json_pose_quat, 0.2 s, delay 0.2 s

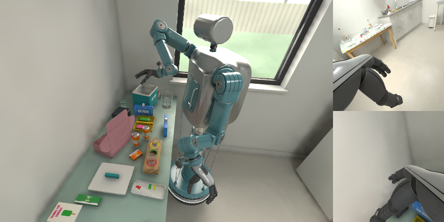R 436 -132 425, 84 24 -48, 28 -96 0, 96, tips 15 -11 123, 21 105 124, 4 106 125. L 215 535 188, 22 28 -93, 83 -56 3, 64, tips 15 -7 124, 21 -87 125, 4 -86 125. Base. Camera 428 830 837, -15 -81 -57, -99 16 4
{"right": {"position": [0.436, -0.132, 0.425], "rotation": [0.071, -0.852, -0.120, -0.505], "gripper": 0.096, "thumb": [0.015, -0.011, 0.123], "index": [0.021, 0.105, 0.124], "middle": [0.004, 0.106, 0.125]}, "left": {"position": [0.215, 0.535, 0.188], "rotation": [0.074, -0.868, -0.462, -0.167], "gripper": 0.064, "thumb": [0.015, -0.007, 0.124], "index": [0.021, -0.087, 0.125], "middle": [0.004, -0.086, 0.125]}, "base": [0.000, 0.000, 0.000]}

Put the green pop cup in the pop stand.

{"right": {"position": [0.474, -0.212, 0.426], "rotation": [0.057, -0.896, -0.115, -0.426], "gripper": 0.067, "thumb": [0.015, 0.007, 0.124], "index": [0.021, 0.087, 0.126], "middle": [0.004, 0.086, 0.125]}, "left": {"gripper": 0.065, "middle": [0.004, -0.087, 0.125]}}
